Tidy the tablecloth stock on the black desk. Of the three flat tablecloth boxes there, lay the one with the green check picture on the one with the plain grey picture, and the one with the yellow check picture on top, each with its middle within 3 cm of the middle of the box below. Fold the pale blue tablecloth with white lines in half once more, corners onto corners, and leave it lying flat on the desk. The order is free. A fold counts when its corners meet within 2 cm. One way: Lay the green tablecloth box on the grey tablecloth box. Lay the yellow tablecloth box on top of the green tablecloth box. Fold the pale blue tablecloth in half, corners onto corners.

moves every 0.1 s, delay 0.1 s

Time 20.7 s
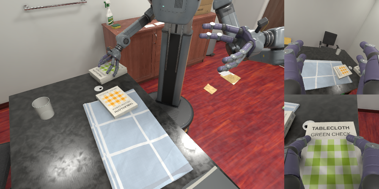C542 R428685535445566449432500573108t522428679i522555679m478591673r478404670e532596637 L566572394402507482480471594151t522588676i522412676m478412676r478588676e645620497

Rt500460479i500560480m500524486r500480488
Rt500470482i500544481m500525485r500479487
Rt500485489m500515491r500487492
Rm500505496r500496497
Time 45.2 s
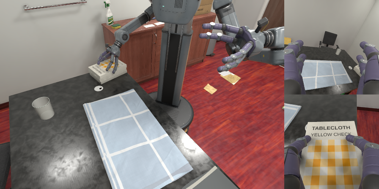C542 R428678535447569450431500573097t522433680i522549678m478592672r478406671e533594637 L566572394402507482480471594151t522588676i522412676m478412676r478588676e645620497

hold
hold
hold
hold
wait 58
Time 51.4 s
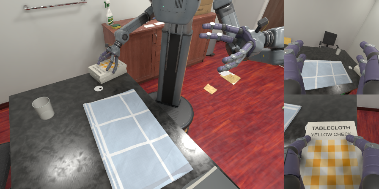C542 R428678535447569450431500573097t522433680i522549678m478592672r478406671e533594637 L566572394402507482480471594151t522588676i522412676m478412676r478588676e645620497

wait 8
Ri500501501 L497504504499501498500t500497500i500504500m500504500r500496500
Rt500489497i500515500m500490504r500511504 L493509508497503497500t500488500i500512500m500512500r500488500
Rt500470489i500543494m500509496r500492497 L488515513495505495500t500488500i500512500m500512500r500488500
Rt500458480i500560483m500522488r500480489 L483521519493507492500t500490500i500511500m500511500r500489500
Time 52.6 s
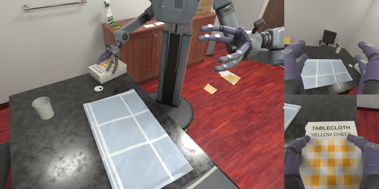C542 R428678535447569450431500573126t522420677i522566678m478594672r478404671e533594637 L563576397402511485483476596135t522577676i522423676m478423676r478577676e645620498

Rt500466480i500550480m500524486r500478487 L478528525490509489500t500494500i500511500m500511500r500489500
Rt500481487 L474534530488511487500t500495500i500511500m500511500r500489500
Rt500494494m500507495r500494496 L471537533487512486500t500495500i500511500m500511500r500489500
Rm500501499r500499499 L469538535487512485500t500493500i500511500m500511500r500489500
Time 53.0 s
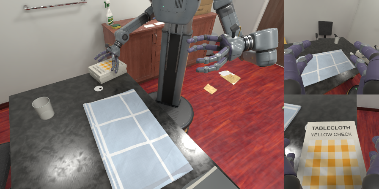C542 R428678535447569450431500573151t522386657i522614660m478616659r478383659e533594637 L552590410404528497495495600115t522570676i522436676m478436676r478564676e648620501

L469539536487512484500t500492500i500511500m500511500r500489500
R500499500 L470539536487513485500t500492500i500512500m500512500r500489500e505496500
R499494500 L470540536487513485500t500491500i500512500m500512500r500488500e503497497
R498486499 L469540535487513485500t500491499i500512494m500512494r500488494e503496494
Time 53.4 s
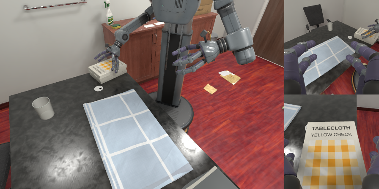C542 R428677535447569450432500573151t522386656i522614660m478616659r478384659e534594637 L538609426413550506515514598091t522559676i522450676m478450676r478551676e651618502

R497475498 L469539535487513485500t500491500i500512488m500512488r500488489e501495490
R495465496 L469538536487512485500t500491500i500513481m500513481r500487481e498496488
R489459495 L469539536487512484500t500488494i500511486m500511486r500489486e494498486
R482456494 L469539536487512484500t500488489i500509492m500509492r500491491e488500484
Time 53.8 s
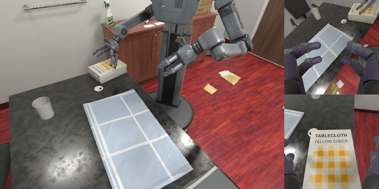C542 R425663533447569450432500573151t522386656i522614660m478616659r478384659e535592638 L525627441429570509538526589060t522547675i522467658m478467658r478533659e650617497

R474456492 L468539536486513485500t500489484i500503497m500503497r500497497e483502484
R468458490 L467539537486513485500t500488486i500503499m500503499r500497499e477505484
R468463491e479533484 L468539537487512485500t500490491e471507485
R472470493e483532480 L468539537487512485500t500495502i500507498m500507498r500493498e465509487
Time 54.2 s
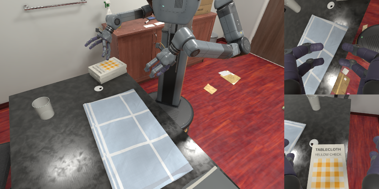C542 R413645529448569450431500573151t522386656i522614660m478616659r478384659e526602635 L511645457449586505560531573040t522530657i522472656m478472656r478529656e640619490

R481479495e483521488 L469540537487512485500t500506505i500501500m500501500r500499500e460509489
R488486497 L469539536487512485500t500501498
R494493499 L472539532487512486500i500497501m500497501e459498479
L476538527489511487500t500496496e462488470
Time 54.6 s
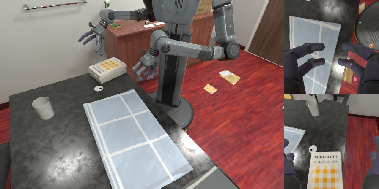C542 R407638528448569450431500573151t522386656i522614660m478616659r478384659e520608632 L498663472470595495579528554039t522531657i522473656m478473656r478527656e622621483

L482536518493508489500t500498499e466485471
L487534512497504492500t500498499e471487477
R500500500 L491534508501502494500t500498500e476488482
L492534504503501494500t500499500e477488484
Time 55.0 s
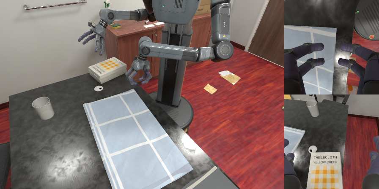C542 R407638528447569450431500573151t522386656i522614660m478616659r478384659e520608632 L492679478483598490587520546037t522528656i522472656m478472656r478527656e609615472

L493533501504500494500e478487486
L495532499504500495500e479487488
L497526498503500496500e483489490
L498518498502500497500e489495496
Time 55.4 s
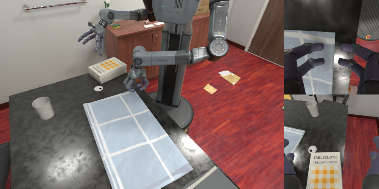C542 R407639528447569450431500573151t522386656i522614660m478616659r478384659e520608632 L490693478492599495588510547037t522528656i522472656m478472656r478527656e599610467

L499508500e495499500
hold
hold
hold
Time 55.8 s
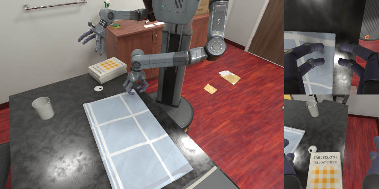C542 R407638528447569450431500573151t522386656i522614660m478616659r478384659e520608632 L489695478493600495588509547037t522528656i522472656m478472656r478527656e598609467

L500501500
L501502500
L502504501501500501500
L502505501
L501505501500500500500
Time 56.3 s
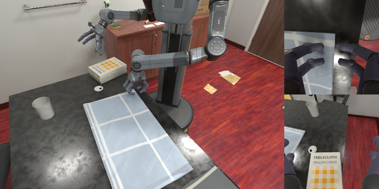C542 R407638528447569450431500573151t522386656i522614660m478616659r478384659e520608632 L490697478492600496588509547037t522528656i522472656m478472656r478527656e599610467

L500505500
L499505500
L500505500
L500505500
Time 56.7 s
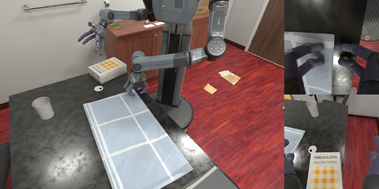C542 R407638528447569450431500573151t522386656i522614660m478616659r478384659e520608632 L490699478492600496588509547037t522528656i522472656m478472656r478527656e598610467

L500505500
L500505500
L500500500
hold
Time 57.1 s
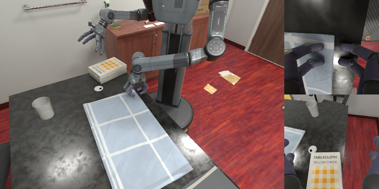C542 R407638528447569450431500573151t522386656i522614660m478616659r478384659e520608632 L490700478492600496588509547036t522528656i522472655m478473655r478527656e598610468

hold
hold
L501500500m500499501
hold
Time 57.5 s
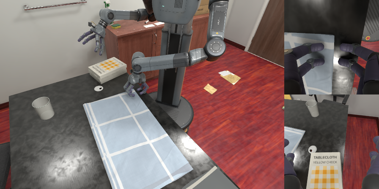C542 R407638528447569450431500573151t522386656i522614660m478616659r478384659e520608632 L490700478492600496588509547037t522528656i522472656m478472655r478527656e598610468

hold
Lt500498500i500501501m500501501r500499500
Lt500495500i500505500m500505500r500495500
L499500499
L498500498t500496500i500505500m500505500r500495500
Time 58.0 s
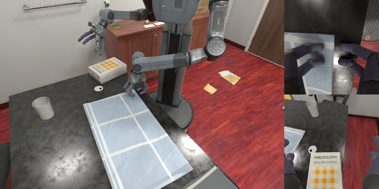C542 R407638528447569450431500573151t522386656i522614660m478616659r478384659e520608632 L490700478492600496588509547031t522525656i522475656m478474656r478525656e598610467

L497500499i500505500m500505500r500495500
L497500499t500498500i500505500m500505500r500495500
L498500499t500497500i500505500m500505500r500495500
L498500499t500497500i500505500m500505500r500495500
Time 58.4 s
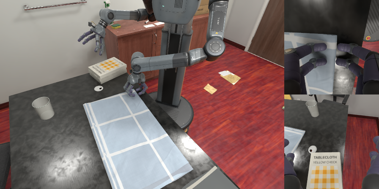C542 R407638528447569450431500573151t522386656i522614660m478616659r478384659e520608632 L488699477492600496588509547022t522522656i522480656m478480656r478519656e597610467

L498500499t500496500i500505500m500505500r500495500
L498500499t500496500i500505500m500505500r500495500
L498500499t500496500i500505500m500505500r500494499
L498500499t500496500i500505500m500505500r500493499
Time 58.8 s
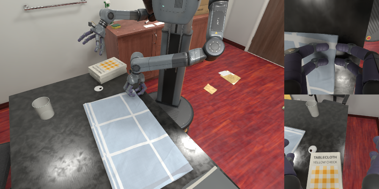C542 R407638528447569450431500573151t522386656i522614660m478616659r478384659e520608632 L488699477492600496588509547012t522517656i522485656m478484656r478517658e596610467

L498501499t500496499i500505500m500505500r500498498
L498501499t500495499i500505500m500505500
L497501498t500498499i500505500m500499500
Lt500495496i500507496m500506497r500488494
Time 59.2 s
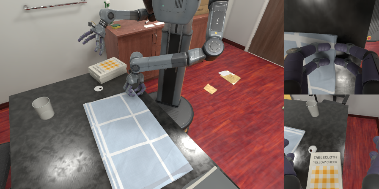C542 R407638528447569450431500573151t522386656i522614660m478616659r478384659e520608632 L487699476492600496588509547008t522515657i522488657m478488656r478517658e595610467

L500501499t500488492i500517489m500516491r500478488
L500501500t500482487i500524481m500524484r500472481
Li500525481m500523484r500476484
L502503501t500486492i500525482
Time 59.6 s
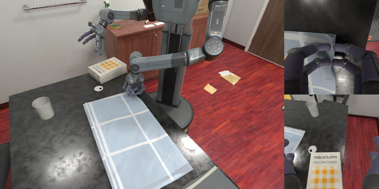C542 R407638528447569450431500573151t522386656i522614660m478616659r478384659e520608632 L486698476491600496588509547001t522510652i522490655m478489654r478509654e595610467

Lr500478485
Lm500523484
Lt500487493r500477485
L502504501m500524484
Li500526482
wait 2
L499497498500498499500
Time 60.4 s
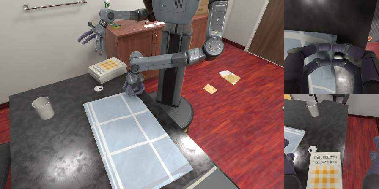C542 R407638528447569450431500573151t522386656i522614660m478616659r478384659e520608632 L486698476491600496588510547000t522509652i522490655m478489655r478509654e595610467

L497492494500496498500
L494485489501493497500t500487492r500477484
L490477484501490497500t500486492i500526481m500525483
L487474480501488498500
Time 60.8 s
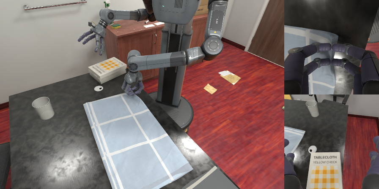C542 R407638528447569450431500573151t522386656i522614660m478616659r478384659e520608632 L483691471495600497583506556000t522509653i522491656m478489655r478509654e592607466

L488476477501487499500
L486476471502484500500r500476484e490494498
L486479469503482502500t500486491
L492488480502488502500
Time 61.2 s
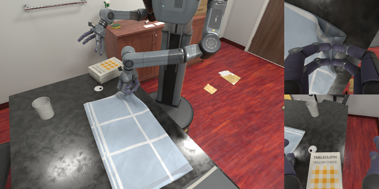C542 R407638528447569450431500573151t522386656i522614660m478616659r478384659e520608632 L478681460495600499567504574000t522509653i522491656m478489655r478509654e587605464

L497496493
hold
hold
hold
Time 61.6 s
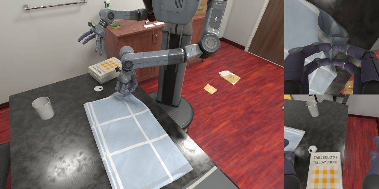C542 R407638528447569450431500573151t522386656i522614660m478616659r478384659e520608632 L477680458494600499564504576000t522509653i522491656m478489655r478509655e587604464

hold
hold
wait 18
L499497494501497500500
L496495488501494501500
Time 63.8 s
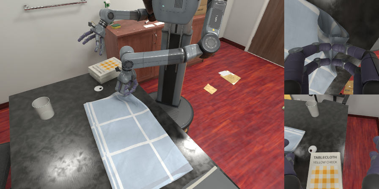C542 R407638528447569450431500573151t522386656i522614660m478616659r478384659e520608632 L477680458494600499564504577000t522509653i522491656m478489655r478509655e586604464

L492491480502490502500
L490488472503486502500
L487484464503482503500
L485483460503480504500e488492498
